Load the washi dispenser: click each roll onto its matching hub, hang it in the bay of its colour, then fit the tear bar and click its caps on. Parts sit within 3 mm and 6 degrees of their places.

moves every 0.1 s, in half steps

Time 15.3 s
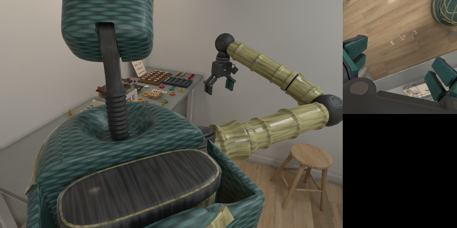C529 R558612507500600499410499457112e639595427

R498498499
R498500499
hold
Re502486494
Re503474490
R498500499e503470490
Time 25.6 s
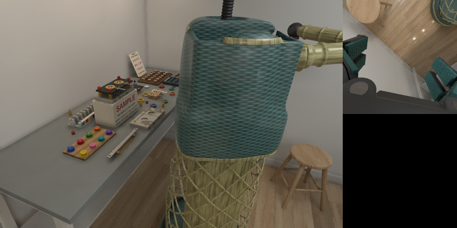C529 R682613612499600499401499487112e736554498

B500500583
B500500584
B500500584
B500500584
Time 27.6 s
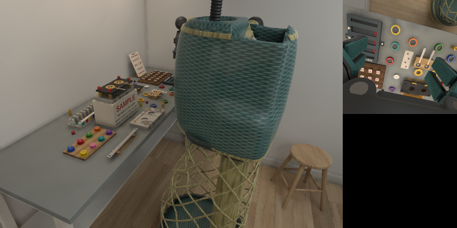C529 R516613662500600499456499410112e637554644

B500500514
B500500507
R499496494
hold
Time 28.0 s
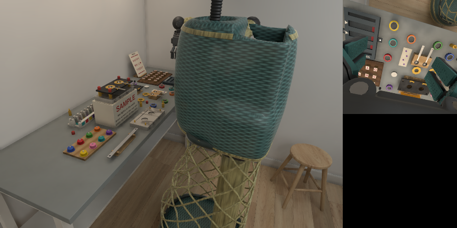C529 R513612661500600499458499409112e632554647

hold
hold
hold
hold
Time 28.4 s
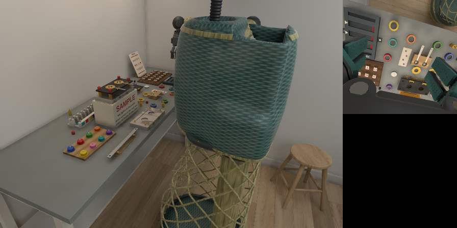C529 R513612660500600499458499409112e633554646

R499504502500500497460
R497508500498498493460
R494516501495496489460
R493524502495494484465
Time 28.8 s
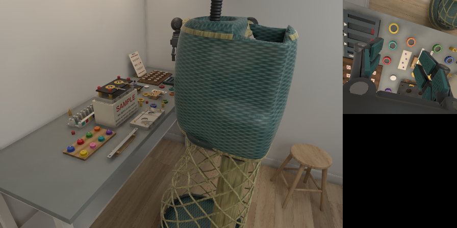C529 R512615661506600497459500409065e630555648

R492534504492494477500
R491542506490494473500
R489546509488492472500
R489548509488490469500
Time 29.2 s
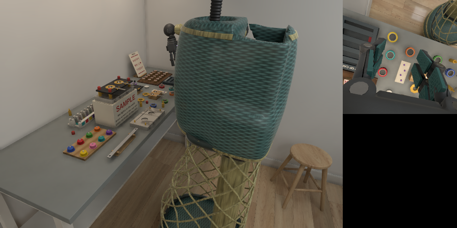C529 R511625663527596489465499407062e618563656

R489550509489490467500
R488546506491490469500
R492532501495494476500
R496516499498498489500
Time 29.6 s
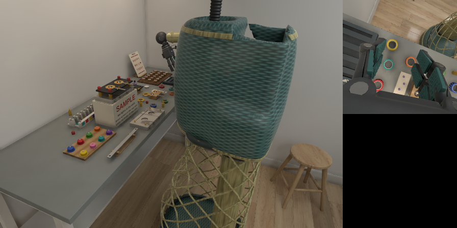C529 R509634665545588485470499405062e603573662

R498506499499498494500
R498506499499498494500
R496508499499498494500
R497510500499498494500
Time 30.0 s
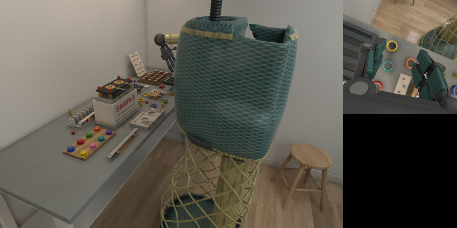C529 R508635665549586485471500404062e600575663

R498510499499498494500e486496505
R498512499498498493500e482490507
R496510499e482488507
R496508499499498494500e485490507
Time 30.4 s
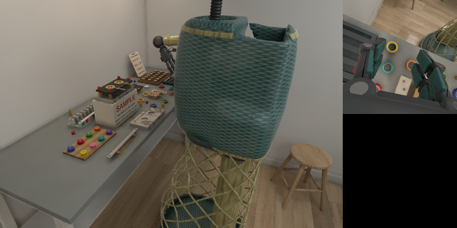C529 R508638665553583484472499404062e597573664

R497504500499498494500e485488507
R497512500497498490500
R494522501496496485500
R493530502496494482500
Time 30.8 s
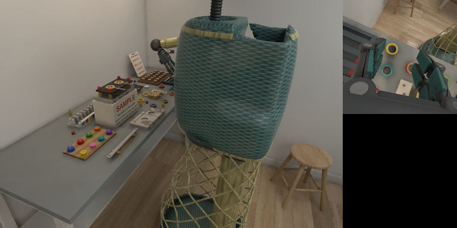C529 R507642666561578484475499403062e591572665

R491530506496494482500
R491536506495494476500
R489546505496492472500
R486548509496492472500
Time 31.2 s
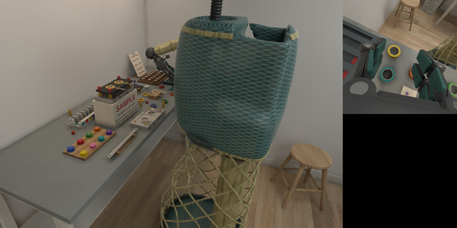C529 R505651668575564484480500402062e576567668

R486546509495494476500e408476504
R489540509497494483500e417478502
R491532509498496489500e434482499
R492522507500498493500e452486497
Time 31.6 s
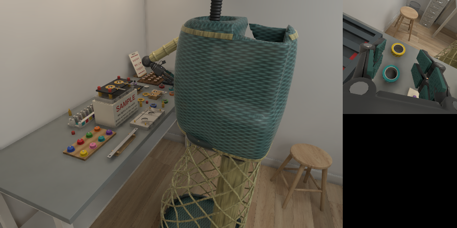C529 R503659670583554485483499402062e558563669

R494514505500498497500e467492498
R496506502
hold
hold
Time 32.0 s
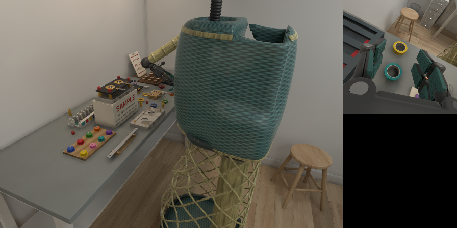C529 R502661671584553485483499401062e554562669

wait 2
R500498497
R498498496
hold
R498498499
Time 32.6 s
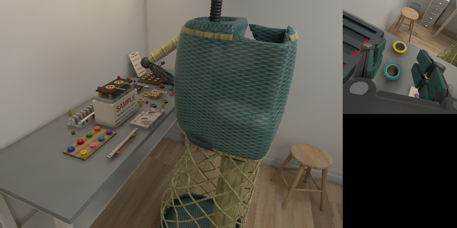C529 R502660671583553486483499401062e554562669

hold
hold
R501514498e488494499
R503532500503500500500e472488497
R501546498e452486495
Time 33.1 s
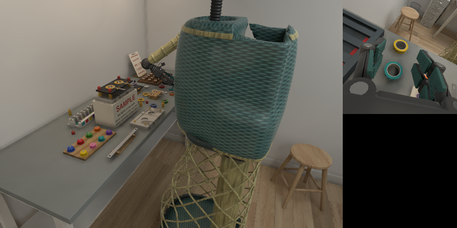C529 R502664671584553486483500401062e550560668

R501550498500500500500e446486493
R500540500e453488493
R498526499e469492495
R500514497e485494497
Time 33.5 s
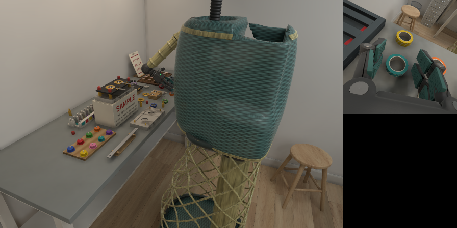C529 R503673671584553486483500401062e540558667

Re496500499
hold
R500498500500500500469
hold
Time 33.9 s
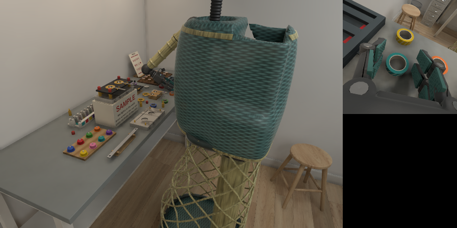C529 R502674671584553486483500401060e540558667

hold
hold
R501498498
hold
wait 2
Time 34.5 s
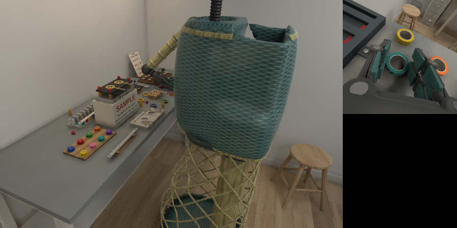C529 R503674671584553486483500401044e540558667

R500492497
R500482497e495476496
R499468492502498501500e492458494
R497454483502494501500e491444491
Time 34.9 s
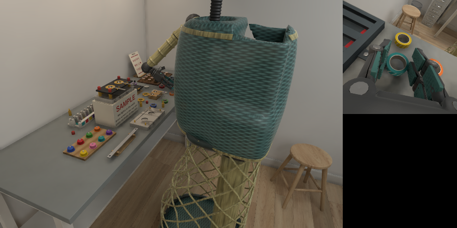C529 R502669670583554487485501401044e539553666

R496442468500492503500e491434489
R494434451499490502500e484418481
R489434433500486503500e487424481
R484438419500486503500e496444485
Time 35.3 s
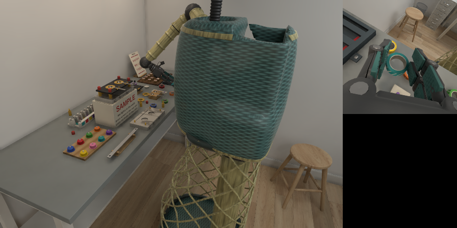C529 R501655659583556496494501400044e537537663

R484446409500486503500e497458488
R485454405498486503500e489464487
R483460401498486503500e476468485
R480464399500488503500e469472485
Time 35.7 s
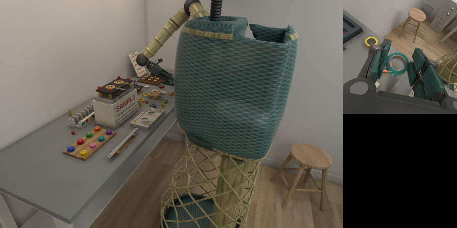C529 R497646638581558505505501400044e535528660

R479466396499488504500e464472481
R479468396498488503500e456474478
R482470395498488503500e450476476
R481472394499488504500e444480474
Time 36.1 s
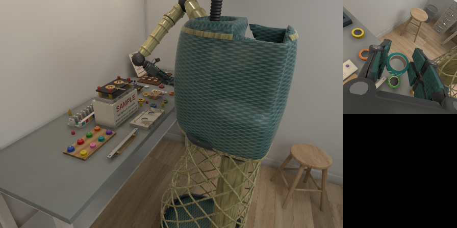C529 R493639616578561513516501401044e525522655

R478474395499488504500e438478470
R479474396498486503500e433478463
R478474395498488503500e429480458
R476476394498488503500e424482455
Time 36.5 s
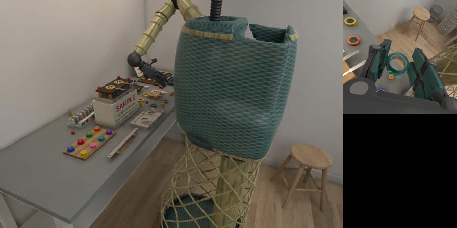C529 R488633593575563521526501403044e510517647

R474478397498488503500e420484449
R471480397498488503500e420486444
R468484395497488500500e414490438
R465486395497488500500e413496432
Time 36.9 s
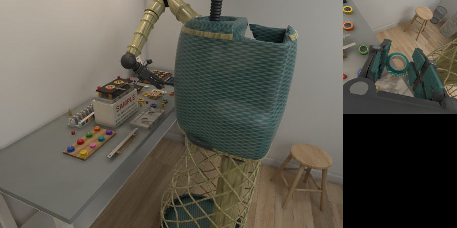C529 R482629571572564528536501407044e492513635

R458490398499490502500e414498428
R454494400499490502500e415504426
R449500403498490499500e414510420
R443504404498490499500e418516418
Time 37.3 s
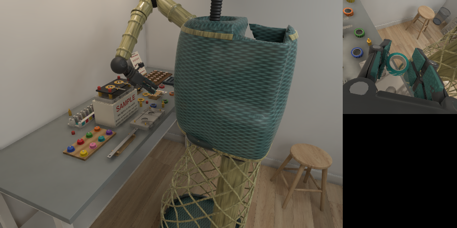C529 R471628550569564534543501410044e473513618

R438510408500490497500e421524415
R436516411501490498500e425528413
R431522415501490498500e428536415
R427526420500490497500e434540415
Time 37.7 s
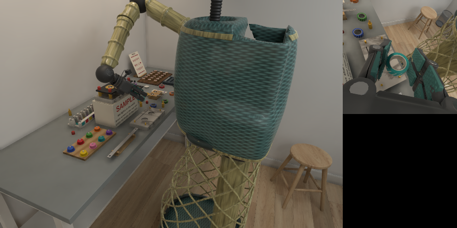C529 R457631531567563539550501413044e456519599

R425532423501492496500e438544415
R424534427502492497500e444548414
R422536431502492497500e448552415
R421538432502492497500e452556416
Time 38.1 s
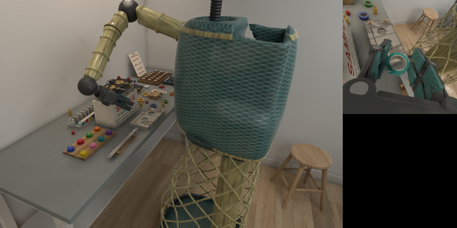C529 R440639516567559545555500417044e444529580

R419540434502492497500e458558415
R420542437502492497500e464560414
R419542438502490497500e468562412
R419542438502490497500e472566410
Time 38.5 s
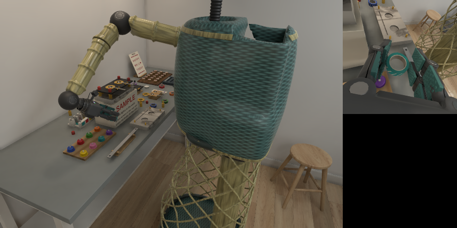C529 R423647503566556550560500420044e435542561

R422542441502492497500e478566412
R427540447501494498500e482562415
R439534455503494500500e488556425
R450528463503494500500e493550438
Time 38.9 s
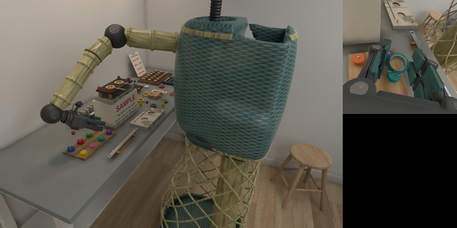C529 R408655492565553554563500423044e431555543

R466520475e496544468
R479512485500498500500e498536489
R490508493
hold
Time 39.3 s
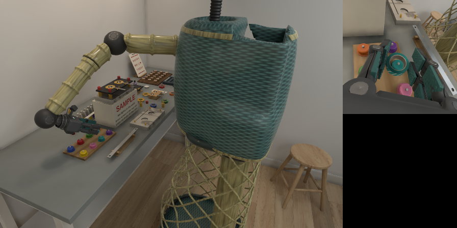C529 R404658490565553555565500424044e431563539

R500500497
hold
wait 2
R502500501
hold
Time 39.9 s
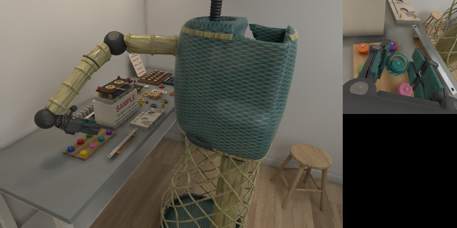C529 R404658489565553555565500424044e431563538

R500500503
hold
hold
hold
R515514503
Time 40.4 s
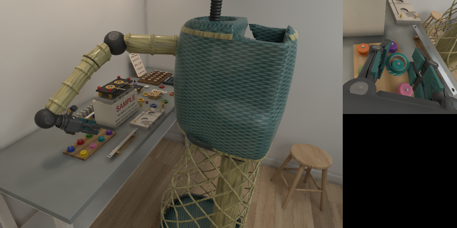C529 R404658490565553555565500424044e431563539

R526528509
R527534510
R521536508
R512532504e499522504
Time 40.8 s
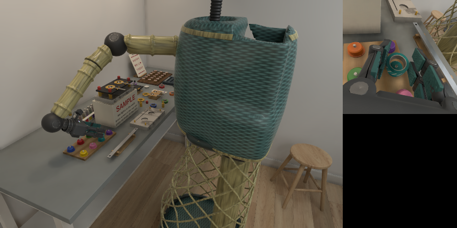C529 R409665492565553555565500424044e430565541

R504528501e499524502
R502526501e500520497
R502526501e499520494
R504526501
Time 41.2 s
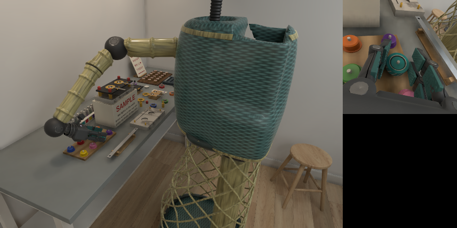C529 R410670492565552555565500424044e430570540

R506526505
R508526506
hold
hold
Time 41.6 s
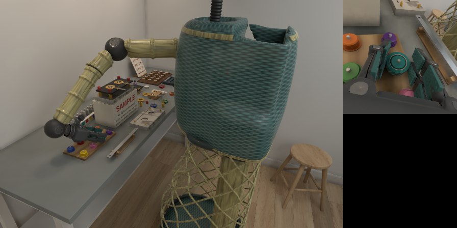C529 R410671492565552555564500424044e430571540

R505512504
R502502501
R502494501
R502484501
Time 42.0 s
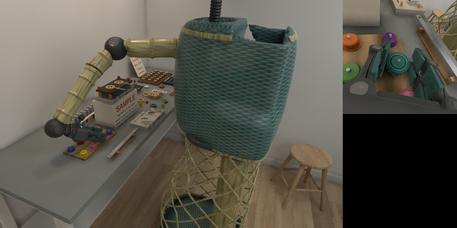C529 R410671492565553555565500424044e430570540

R499466502e501480513
R494454505
R486446512497498500500
R480440517496498502500
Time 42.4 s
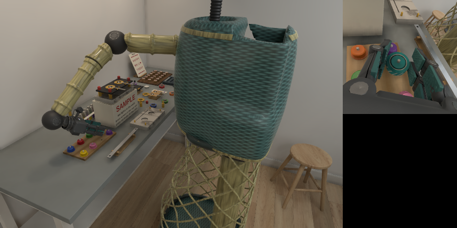C529 R408660494564554555565500424044e431563543

R475448521493496510500e504454532
R474464526487494515500e505456544
R473478530483492517500e509454549
R470484530480490520500e512456555
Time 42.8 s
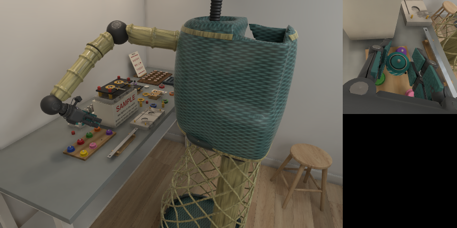C529 R402653500554566552569500428044e432552552

R470492530478488524500e513464564
R472498532475490524500
R472500532474490523500
R472500532474488523500
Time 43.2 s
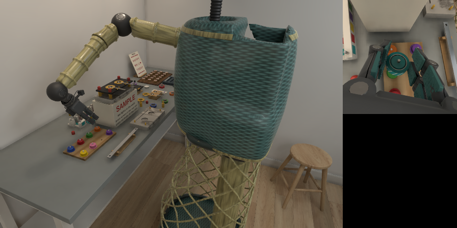C529 R395653507537583541575500434044e436545566

R470502530474488523500
R470502530474488523500e526490583
R471500533472488522500
R471502533470488520500
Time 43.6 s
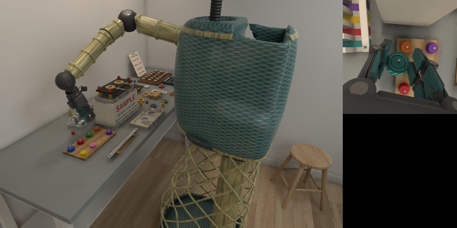C529 R389653514519595525581500441044e441542583

R469502532470490520500
R470502530470490520500e535516585
R470504530471488519500e538522584
R469504532470488518500e540530584
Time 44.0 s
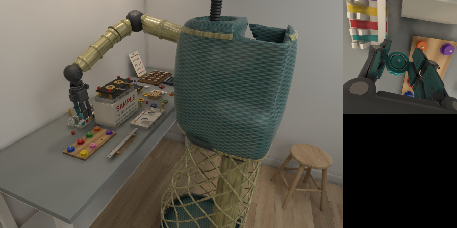C529 R382654521503600505586500448044e449544601

R469506532470488518500e542540582
R468506531470488518500
R468506531468488516500
R466506530467490515500
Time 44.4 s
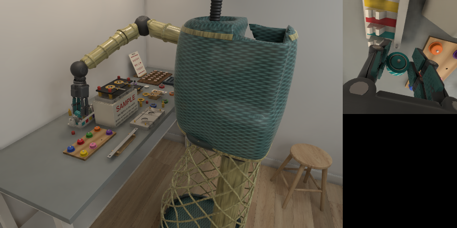C529 R375655527491598481590500456044e458553617

R468508531468490514500
R468508531469488515500e540568554
R468508526472490512500e536574546
R468510526476492510500
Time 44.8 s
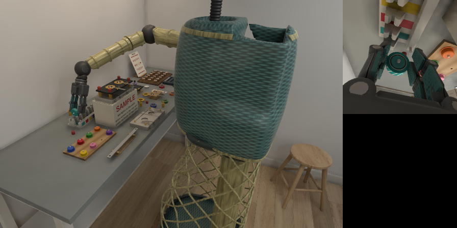C529 R368656534485590459593500464044e466567629

R474512523481494509500
R479510519485496507500
R485508511
R490506507496498502500
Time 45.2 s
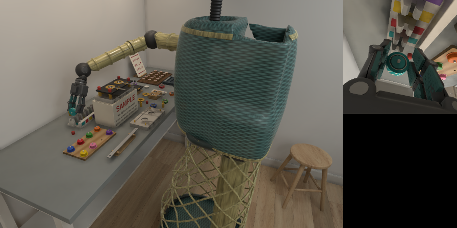C529 R363659537482585451594500466044e470576632

R493502502
hold
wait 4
R501500498
hold
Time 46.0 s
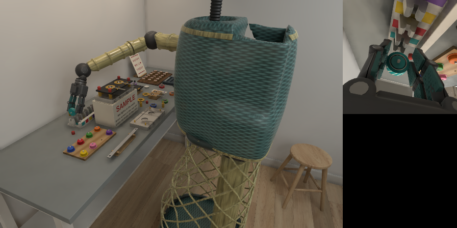C529 R363659538482585450594500467044e470577632

hold
hold
R498508499501502498500
R498516499
R498520499500502500500e500518497
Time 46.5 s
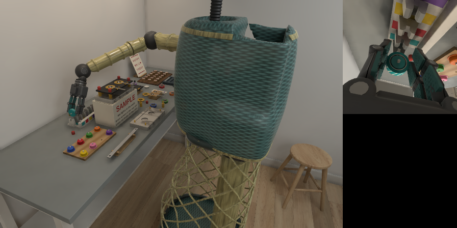C529 R363661538482585451594500466044e469577631

R500520500
R500524500
R501526498
R500526497
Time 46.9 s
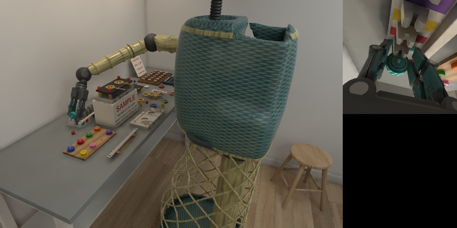C529 R363666538482585451594500465044e469581631

R500524500
R500522500
R500518500
R500510500
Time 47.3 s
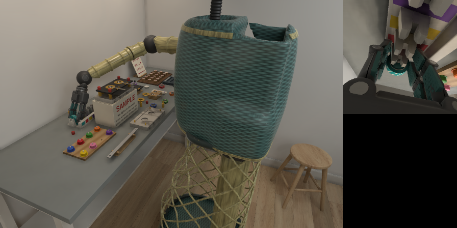C529 R363671538482585451594500465044e469583630

hold
hold
R501502498500500500510
hold
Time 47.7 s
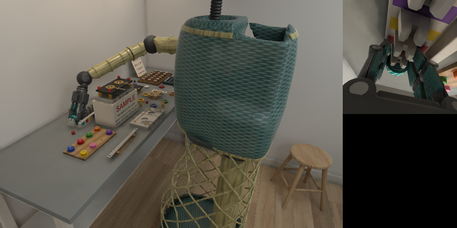C529 R363671538482585451594500465048e469583630

hold
hold
R500492500
R500484500
